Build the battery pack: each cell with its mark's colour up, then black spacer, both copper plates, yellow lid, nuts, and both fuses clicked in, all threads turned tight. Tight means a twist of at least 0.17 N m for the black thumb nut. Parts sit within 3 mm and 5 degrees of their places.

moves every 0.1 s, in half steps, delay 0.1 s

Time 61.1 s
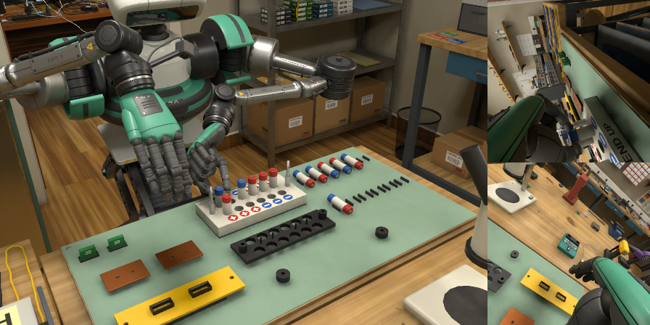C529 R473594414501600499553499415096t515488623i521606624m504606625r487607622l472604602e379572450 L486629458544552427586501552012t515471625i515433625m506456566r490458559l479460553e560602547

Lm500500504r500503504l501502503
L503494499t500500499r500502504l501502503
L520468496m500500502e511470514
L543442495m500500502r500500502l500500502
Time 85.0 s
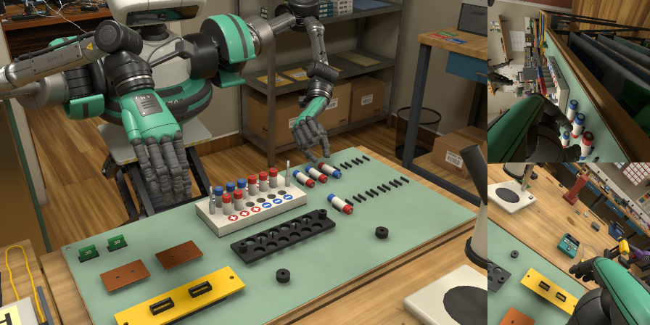C529 R473594414501600500553499415096t515488623i521606624m504606625r487607622l472604602e379572450 L546638503537569439585501553011t515471624i515434626m506456574r490460566l479461559e546577624

hold
hold
L501514498500494500500
L502526496500488500500
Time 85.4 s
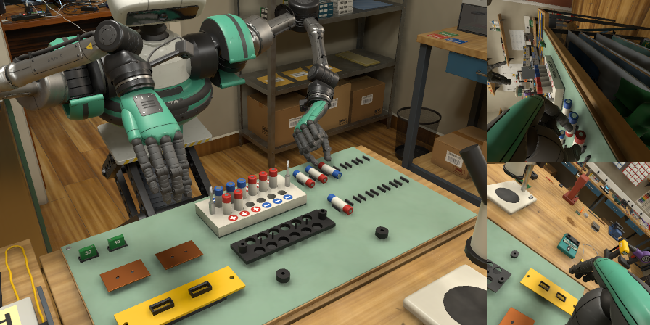C529 R473594414501600499553499415096t515488623i521606624m504606625r487607622l472604602e379572450 L546638503538569439585501553011t515471624i515434626m506456574r490460566l479461559e546576623

L499522497500490500500
L498508499
hold
Li500497500
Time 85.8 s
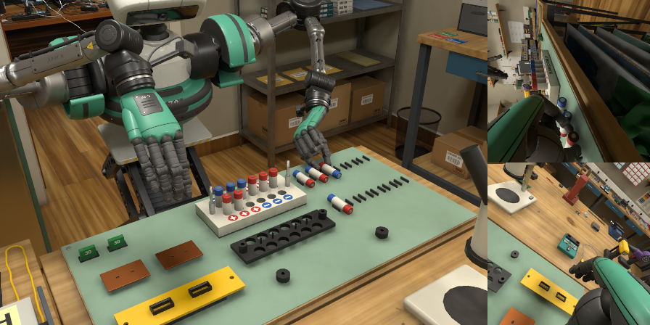C529 R473594415501600499553499415096t515488623i521606624m504606625r487607622l472604602e379572450 L546641503541569441582501558010t515471624i515437625m506456574r490460566l479461559e547575622

Lt500497500i500501500
Lt500495500i500503501
Lt500495500i500502501
Lt500498499i500500499
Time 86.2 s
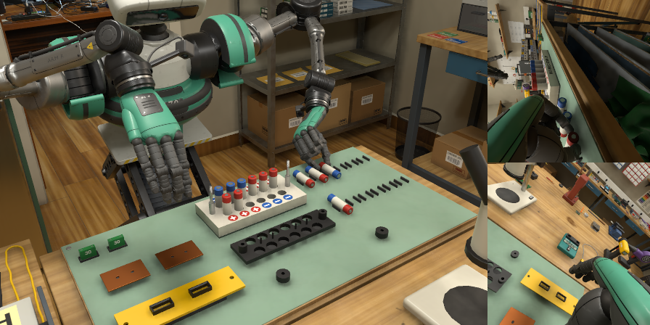C529 R473594415501600499553499415096t515488623i521606624m504606625r487607622l472604602e379572450 L546642503541569441582501558007t515469625i515439626m506456574r490460566l479461559e547575622

Lt501494498i501505498m500500499r500500499l500500499
Lt502489496i502509496m500500497r500500497l500500497
L500496500t502488497l501500497
L501482498t501493498i501506498m500500497r500500497
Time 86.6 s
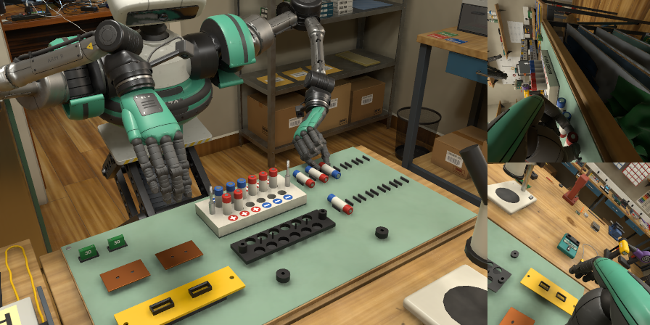C529 R473594415501600499553499415096t515488623i521606624m504606625r487607622l472604602e379572450 L546642503541569441582501558006t515468624i516440625m506456572r490460564l479461558e547575622

L501464498t500497499i500502499m500500497r500500497l501499498
L502452496i500503499m500500497l500500498
L504448493m500500497r500499498l500500498
L505448489t500495499i500505499m500500497r500499498l500499498
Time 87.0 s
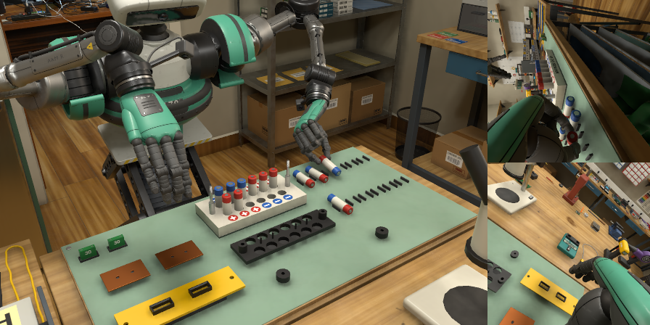C529 R473594414501600499553499415096t515488623i521606624m504606625r487607622l472604602e379572450 L547634502541569441582501558007t515469624i516439625m506456568r490460561l479460555e545574623

L509446487t501494499i501506499m500500497
L512446486t501492498i501507498m500500497r500499498l500499498
L510448485t501491498i501508498r500499498
L505466489t501490497i501509497m500499498l500499498
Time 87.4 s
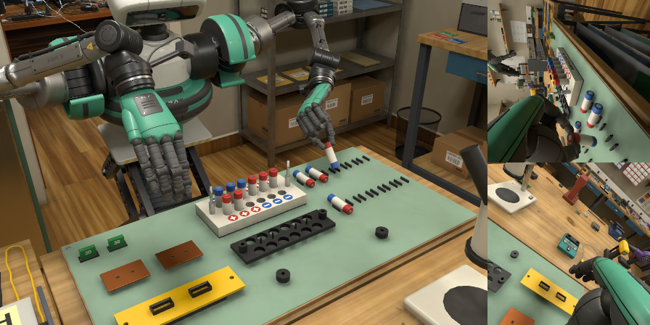C529 R473594414501600499553499415096t515488623i521606624m504606625r487607622l472604602e379572450 L549623499541570441582501558006t515468624i516439625m507456565r490459558l479459553e546575623

Lr499499498
Lt501489497i502511497
Lm500500499r499499499
L496494498500498500500
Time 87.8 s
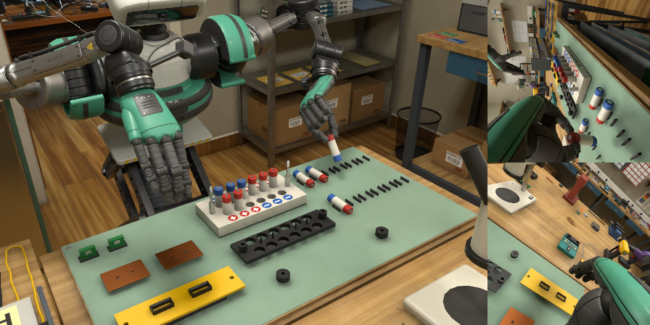C529 R473594414501600499553499415096t515488623i521606624m504606625r487607622l472604602e379572450 L549620498541570441582501558006t516468624i516439625m507455563r490458556l478458551e546575622

L479468480504492506500
L457440461509484513500
L445432448512478517500
L447438445511474519500
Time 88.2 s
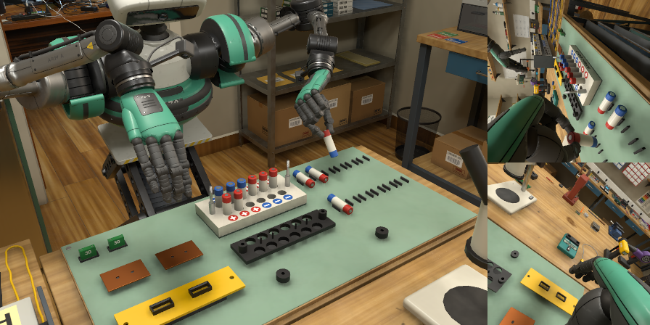C529 R473594415501600499553499415096t515488623i521606624m504606625r487607622l472604602e379572450 L543612493541575447577503564006t515468624i516440625m507455563r489457556l478458551e554580613

L445448439512470521500e574620347
L441458435513466524500
L428470429515464523500
L420484427518462527500
